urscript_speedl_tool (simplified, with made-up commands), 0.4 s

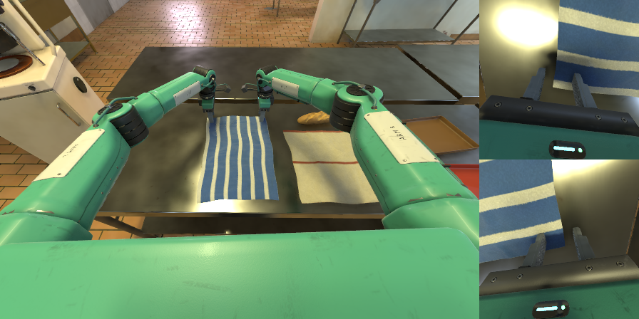R 110 570 664, -1 100 1, -2 -1 100, 45. L -141 567 654, 0 100 2, 3 2 -100, 45. Base. Camera 584, 0 82 57, 100 0 0

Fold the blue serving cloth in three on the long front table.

right: speedl(in_tool([0.003, 0.001, -0.013, 0.00, 0.00, 0.00]), a=5)
right: rq_move(151)
left: speedl(in_tool([0.000, -0.001, -0.013, 0.00, 0.00, 0.00]), a=5)
left: rq_move(151)
set_base([0.000, 0.000, 0.000])
